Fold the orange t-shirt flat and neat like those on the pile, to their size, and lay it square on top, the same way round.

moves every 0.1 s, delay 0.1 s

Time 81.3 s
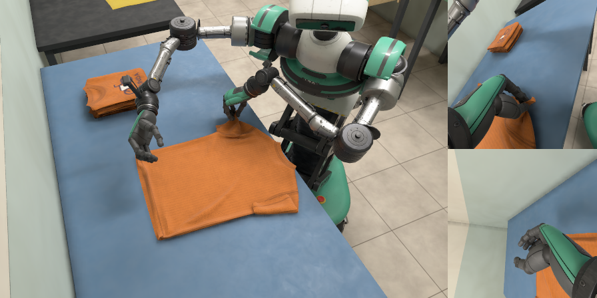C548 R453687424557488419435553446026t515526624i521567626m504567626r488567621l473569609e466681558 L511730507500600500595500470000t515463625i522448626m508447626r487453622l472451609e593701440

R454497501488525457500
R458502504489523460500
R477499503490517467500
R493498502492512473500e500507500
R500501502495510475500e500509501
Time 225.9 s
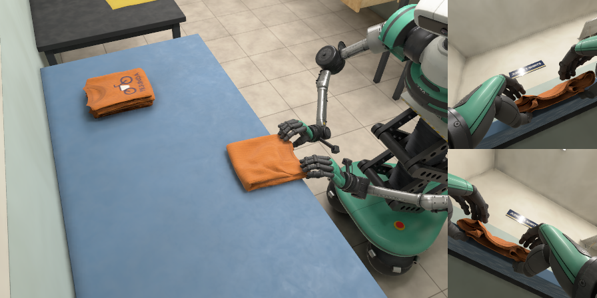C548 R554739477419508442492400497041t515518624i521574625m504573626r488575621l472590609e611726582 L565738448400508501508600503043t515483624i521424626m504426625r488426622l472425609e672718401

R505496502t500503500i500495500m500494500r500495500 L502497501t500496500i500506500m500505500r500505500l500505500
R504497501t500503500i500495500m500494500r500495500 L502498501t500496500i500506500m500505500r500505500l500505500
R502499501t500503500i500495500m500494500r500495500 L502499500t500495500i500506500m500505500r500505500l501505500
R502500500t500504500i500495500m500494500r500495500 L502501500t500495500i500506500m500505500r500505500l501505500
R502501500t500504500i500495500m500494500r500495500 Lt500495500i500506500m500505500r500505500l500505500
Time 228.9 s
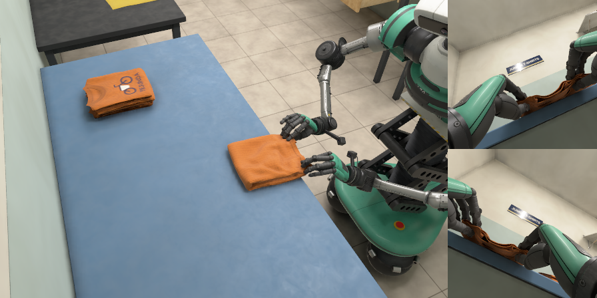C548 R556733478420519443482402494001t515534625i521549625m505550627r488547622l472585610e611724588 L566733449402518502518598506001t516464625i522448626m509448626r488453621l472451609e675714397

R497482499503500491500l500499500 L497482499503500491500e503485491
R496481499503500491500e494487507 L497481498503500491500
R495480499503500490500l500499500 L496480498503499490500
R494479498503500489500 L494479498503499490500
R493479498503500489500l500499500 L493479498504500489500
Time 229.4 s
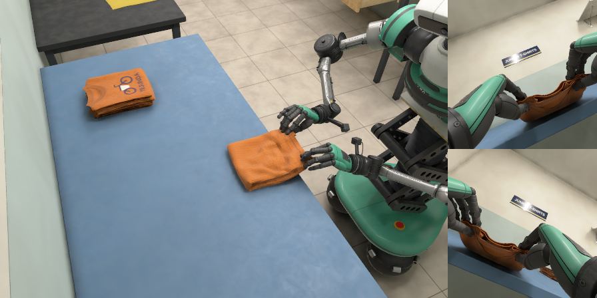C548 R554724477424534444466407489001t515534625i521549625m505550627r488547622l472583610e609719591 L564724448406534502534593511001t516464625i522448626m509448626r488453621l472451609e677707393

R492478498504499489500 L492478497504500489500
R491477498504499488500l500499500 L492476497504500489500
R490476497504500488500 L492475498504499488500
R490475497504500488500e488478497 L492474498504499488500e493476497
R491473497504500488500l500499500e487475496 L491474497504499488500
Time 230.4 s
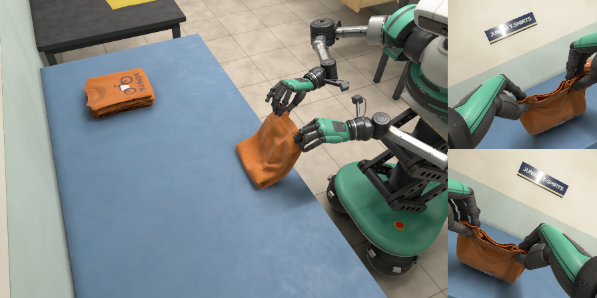C548 R546701475447568450432431478001t515533625i521549625m505550627r488547622l472581610e599698588 L556701446427568508568570522001t516464625i522448626m509448626r488453621l472451609e672686390

R493470498504500488500l500499500 L494469498504499488500e491471505
R495470499504499489500 L496470499504500489500e492475506
R497470499503499491500 L497471500504500491500e493479506
R499471500503500492500l500499500 L498472500503499492500
R499474500503500493500 L499474500502499493500
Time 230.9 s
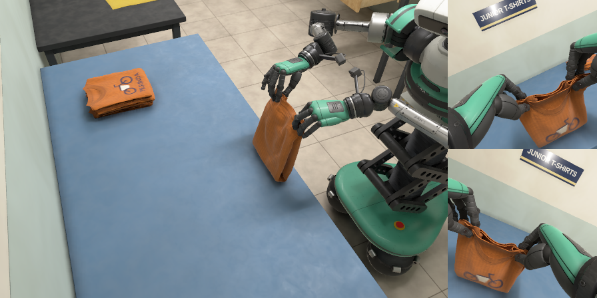C548 R543684474465582455418450472001t515533625i521549625m505550627r488547622l472579610e595685583 L553684445445582514582550528001t516464625i522448626m509448626r488453621l472451609e667672393

R500473500502499494500 L500473500502500494500
R501475501502499495500l500499500 L501475501503500495500
R501477501502500495500 L501476501502500495500
R500478500501500496500 L501479501501500496500
R500480500501500497500l500499500 L501481501501499497500
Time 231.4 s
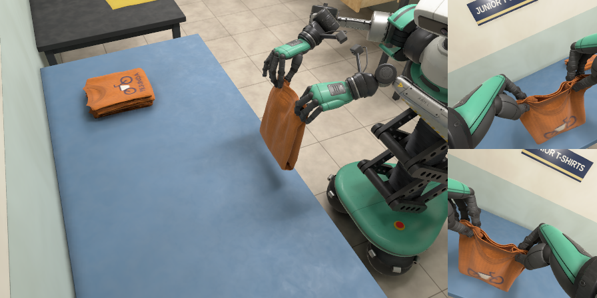C548 R543672474475587459414460469001t515533625i521549625m505550627r488547622l472578610e593678577 L553672445454587517587540530001t516464625i522448626m509448626r488453621l472451609e664665396

R501482501501500497500 L502483501501499497500
R502484501 L502484501501500498500e497489505
R502487501501500498500l500499500 L502486501501500498500
R501491501 L501491500
L501496500
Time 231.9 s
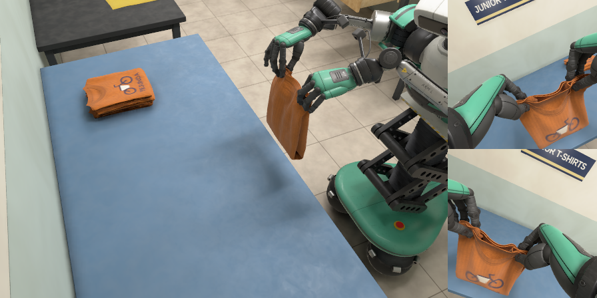C548 R544663475479589460412465468001t515533625i521549625m505550627r488547622l472577610e593673573 L554663446459589518588535531001t516464625i522448626m509448626r488453621l472451609e662660399

Rl500499500
hold
Rl501499500
Rl501498500
hold
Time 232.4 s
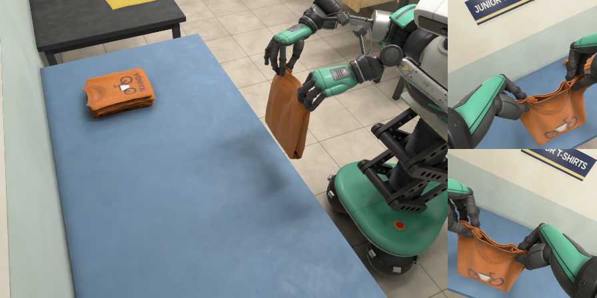C548 R544662475480589460412466468001t515533625i521549625m505550627r488547622l472576610e593672573 L554662446459589518589534531001t516464625i522448626m509448626r488453621l472451609e662660399

hold
Rl500499500
hold
hold
Rl500499500
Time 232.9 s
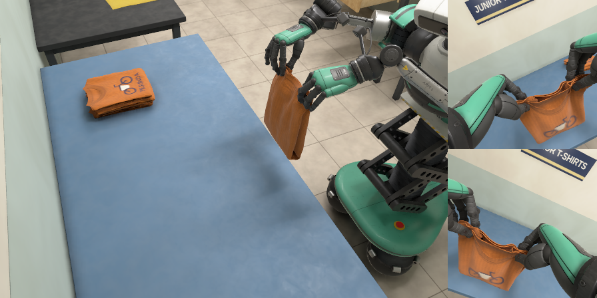C548 R544662475480589460412466468001t515533625i521549625m505550627r488547622l473574610e593672573 L554662446459589518589534531001t516464625i522448626m509448626r488453621l472451609e662660399

hold
Rl500499500
Rl500499500
hold
Rl500498500
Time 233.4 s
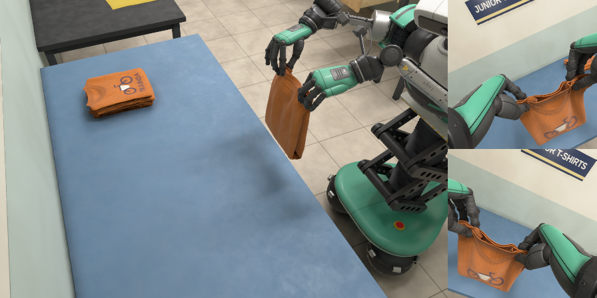C548 R544662475480589460412466468001t515533625i521549625m505550627r488547622l473572610e593673573 L554662446459589518589534531001t516464625i522448626m509448626r488453621l472451609e662660399

hold
Rl500498500
Rl500498499 B502498500
Rl500498499 B505495500
Rl500498500 B508491500
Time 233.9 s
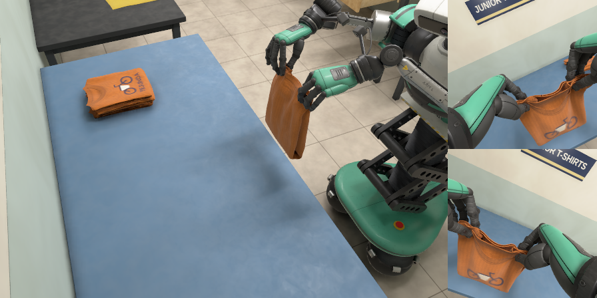C548 R543662475479589460412466468001t515533625i521549625m505550627r488547622l473569609e593673573 L554662446459589518588534531001t516464625i522448626m509448626r488453621l472451609e662660399

Rl500498500 B510488500
B513484501
Rl500498500 B516481501
B518478501
Rl500498500 B521476500
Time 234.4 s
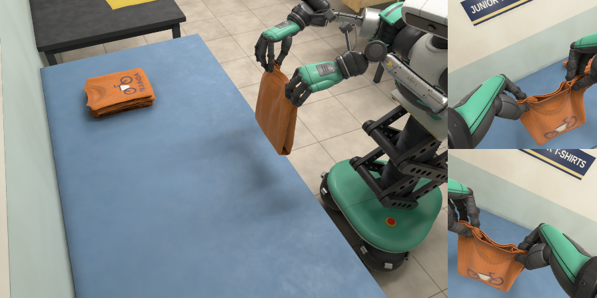C548 R534662480480589460412466468001t515533625i521549625m505550627r488547622l472566609e584672577 L545662451459589518588534532001t516464625i522448626m509448626r488453621l472451609e654660404

B523473500
Rl500498500 B526470501
B528467501
Rl500498500 B530465501
B531463501
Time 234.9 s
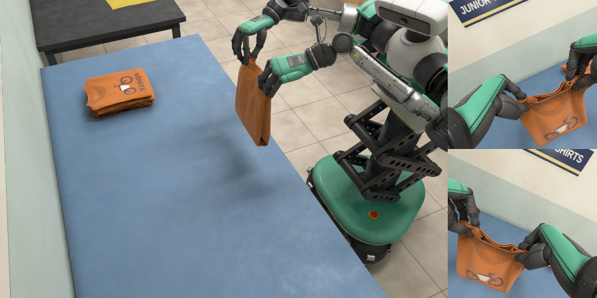C548 R517662489480589460412466468001t515533625i521549625m505550627r488547622l472564609e567672587 L527662460459589518588534532001t516464625i522448626m509448626r488453621l472451609e637660413

Rl500498500 B533461501
B535460501
Rl501498500 B536458501
B537457501
Rl500498500 B538456501
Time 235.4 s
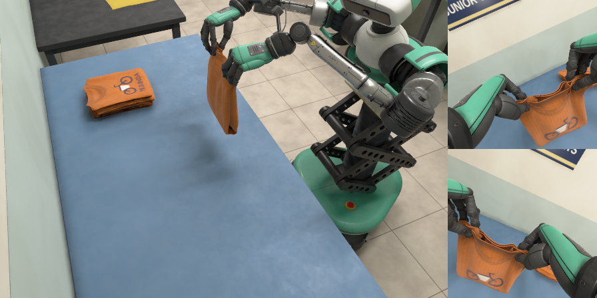C548 R492662502480589460412466468001t515533625i521549625m505550627r488547622l473561609e544672600 L503662473459589518588534532001t516464625i522448626m509448626r488453621l472451609e614660426

B538455501
B538454501
Rl501498500 B539454501
B539455501
B539455501
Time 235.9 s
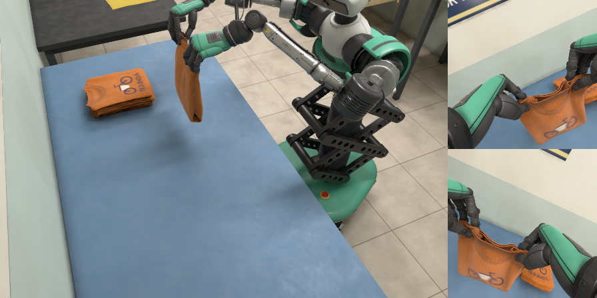C548 R465662518480589460412466467001t515533625i521549625m505550627r488547622l473559609e516672615 L476662489459589517588534532001t516464625i522448626m509448626r488453621l472451609e587660442

Rl500498500 B538455501
B538456501
B537457501
Rl500498500 B536458501
B534460501
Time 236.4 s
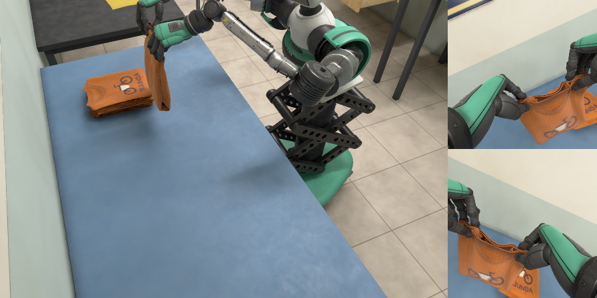C548 R441662531480589460412466467001t515533625i521549625m505550627r488547622l473557609e489672629 L452662502459589517588534533001t516464625i522448626m509448626r488453621l472451609e560660457

B533462501
Rl500498500 B531464501
B529465501
B527468500
Rl501498499 B525470500
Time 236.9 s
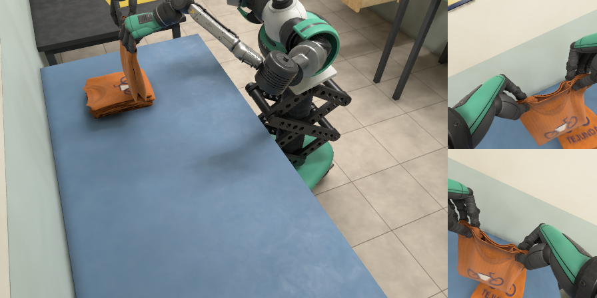C548 R416662544480589460412466467001t515533625i521549625m505550627r488547622l472554609e466672642 L427662515459589517588534533001t516464625i522448626m509448626r488453621l472451609e538660469

B523473501
R502499499 B521476501
B518480500
B515483500
B512485501
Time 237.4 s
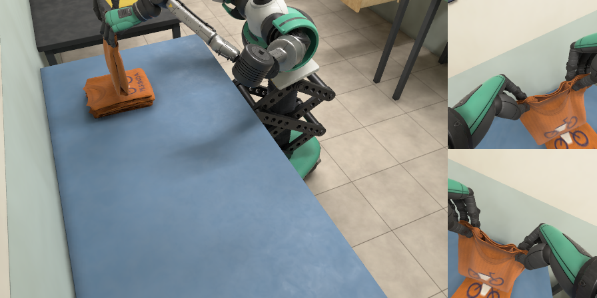C548 R401662552481589460412466467001t515533625i521549625m505550627r488547622l473552608e450672650 L412662523459590517588534533001t516464625i522448626m509448626r488453621l472451609e522660478

B510488501
B507492500
B504496500
hold
hold
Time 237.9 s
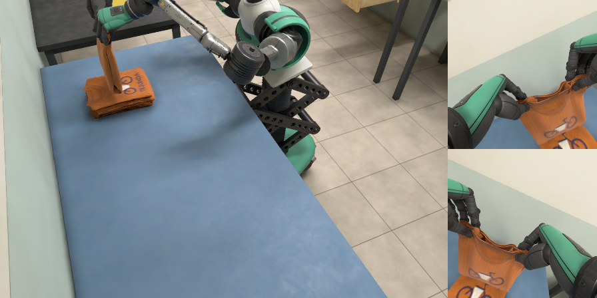C548 R396662554481589460412466466001t515533625i521549625m505550627r488547622l473552608e443673653 L407662525459590517588534533001t516464625i522448626m509448626r488453621l472451609e516660481

hold
hold
hold
hold
hold
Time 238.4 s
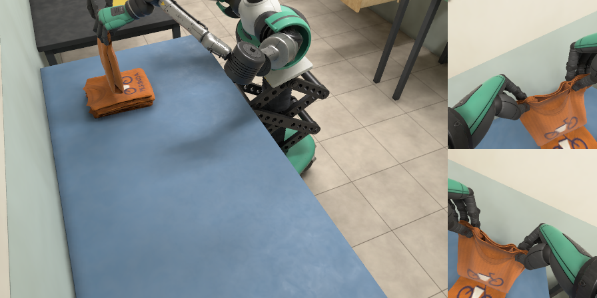C548 R396662554480589460412466466001t515533625i521549625m505550627r488547622l473552608e443673653 L407662525459589517588534533001t516464625i522448626m509448626r488453621l472451609e516660481

hold
hold
R504499502 L504499502
R508499504500500499500 L508499504500500499500
R512500505 L512499505501500499500
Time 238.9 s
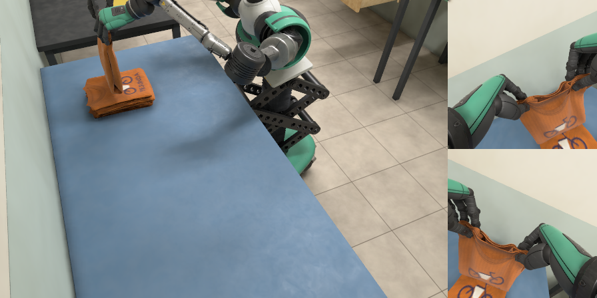C548 R397662554481589460412466466001t515533625i521549625m505550627r488547622l473552608e443673654 L408662526459589517588534533001t516464625i522448626m509448626r488453621l472451609e516660481

R514500506501501498500 L514500506501501498500
R515501507501501497500 L516501507501501498500
R517500507501500497500 L517501508501500497500
R520502509501500498500 L519502509501500497500
R521502510501500497500 L521502509501501497500
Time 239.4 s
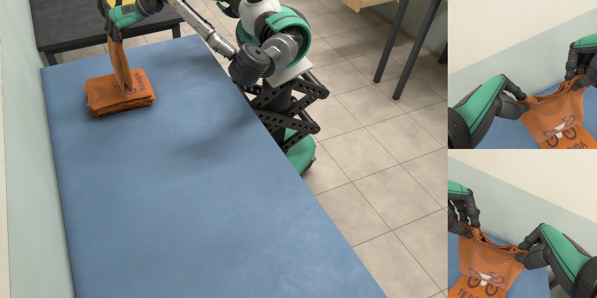C548 R405663558484591461411469467001t515533625i521549625m505550627r488547622l473552608e444673657 L416663529462591519589530533001t516464625i522448626m509448626r488453621l472451609e519660479

R523503509501500497500 L523503509501501497500
R524503509502500497500 L523503510501500497500e510497496
R524505510502500496500 L524504510501500497500e511496496
R525505510501500496500 L525506510501500496500
R523507509501500497500 L523507509502500496500
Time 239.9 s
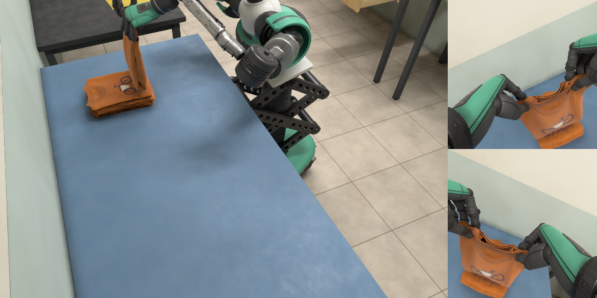C548 R416665562488592463409474466001t515533625i521549625m505550627r488547622l473552608e445673661 L427665533466592520591526533001t516464625i522448626m509448626r488453621l472451609e524660477

R520508507501500497500e502500507 L519508508502500497500
R515509505501500497500e502499507 L515510506501500497500
R511510504502500497500 L511511505501500497500
R508512503502500497500 L507512503501500497500
R505514502 L505513502
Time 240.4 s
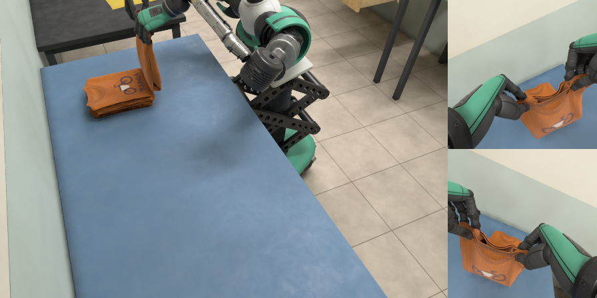C548 R426670566493593465408480466001t515533625i521549625m505550627r488547622l473552608e446674665 L437670537471593522592520534001t516464625i522448626m509448626r488453621l472451609e528661474

R503514502500500498500 L503513501500501498500
R502511501 L502511501
R502506501501499499500 L501506501501500499500
L501502500
R500499500500500500500
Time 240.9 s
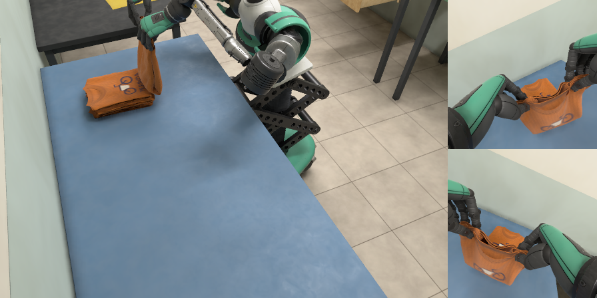C548 R428676567495594466408483466001t515533625i521549625m505550627r488547622l473552608e446677667 L438676538474594523592517534001t516464625i522448626m509448626r488453621l472451609e528663473

hold
hold
hold
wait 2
R497500498 L496500499
R492501497500500499500 L492501497500500499500
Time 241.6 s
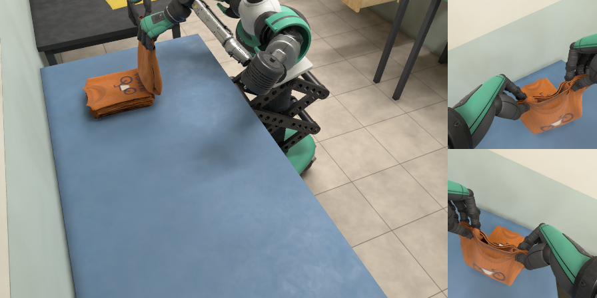C548 R428676566495594465408483466001t515533625i521549625m505550627r488547622l473552608e446677667 L438676537474594524592517534001t516464625i522448626m509448626r488453621l472451609e529663473

R488503495501500498500 L488502495
R485503494 L485503493500500498500e494498502
R483504493501500499500 L483504492501500498500
R482505492501500498500 L482504492501500498500
R480507492501500497500 L480507492501500498500
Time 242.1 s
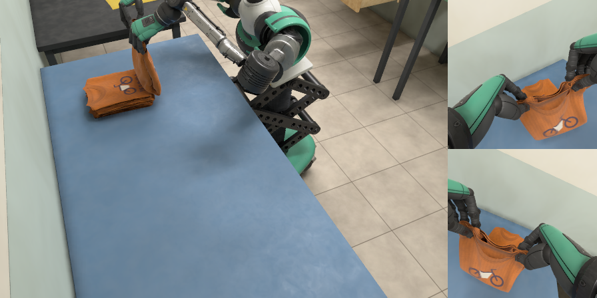C548 R420677563498594467407486465001t515533625i521549625m505550627r488547622l473552608e445677664 L431677534477594524593514534001t516464625i522448626m509448626r488453621l472451609e526663475

R478508491500500497500 L479508491501500498500
R477510491501500497500 L478510490501500497500
R477511491501501497500 L477512490501500496500
R477513491501501497500e498501489 L476513491502500496500
R477515491501500497500e498501490 L477515491502499497500
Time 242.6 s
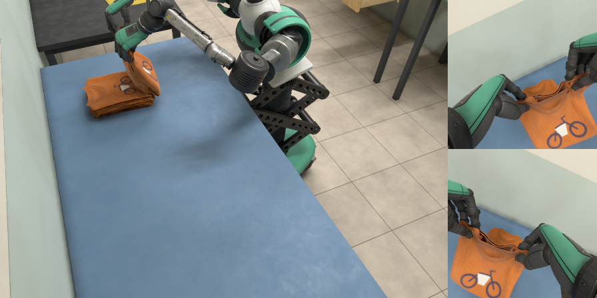C548 R408683559504595468406492466001t515533625i521549625m505550627r488547622l473552608e444679658 L419683530483595526594508534001t516464625i522448626m509448626r488453621l472451609e519665478

R478516492501500496500 L478516491501499497500e488503507
R480517492501500496500 L480517491501500497500e488503507
R481516493501500497500 L481515492501500497500
R483518494502500497500 L483517493501500497500
R484515494501500498500 L484516494501500497500
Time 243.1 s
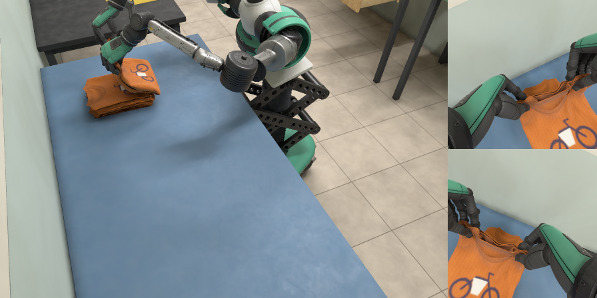C548 R398692555511595471406500465001t515533625i521549625m505550627r488547622l473552608e442681652 L408691526489595528594501534001t516464625i522448626m509448626r488453621l472451609e512668482

R486515494501501498500 L486516494501500497500
R488514495501501498500 L488514495501500498500
R490513496501500498500 L490512496501500499500
R492511497 L492511496501499499500
R494508498500500499500 L494508497500499499500
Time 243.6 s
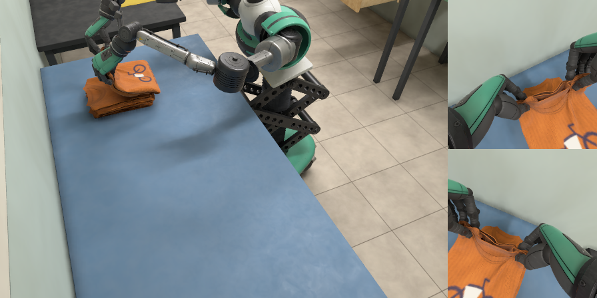C548 R391699552515595473406504465001t515533625i521549625m505550626r488547622l473552608e442683646 L401699523493595530594496534001t516464625i522448626m509448626r488453621l472451609e507671485

R497504499 L497504499
L500501500500500500500
hold
hold
hold
